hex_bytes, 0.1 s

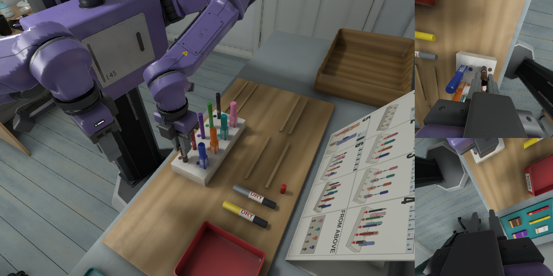R -230 384 326, 0 100 0, 70 0 -72, 25. L -103 504 425, 1 100 0, -86 0 52, 16. Base. Camera 610, -6 74 67, 100 7 0

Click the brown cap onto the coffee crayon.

800800800800800800BC4800800800800800800FFB800800800
